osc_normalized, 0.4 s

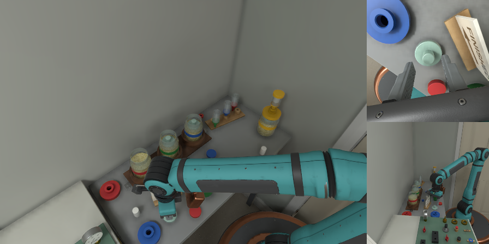R 442 207 841, 0 0 -100, 76 -64 0, 42. Camera 194 389 1595, 46 -50 -73, -75 -67 -2

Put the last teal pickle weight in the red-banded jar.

[0.001, -0.001, -0.158, 0.000, 0.000, 0.000, 0.23]
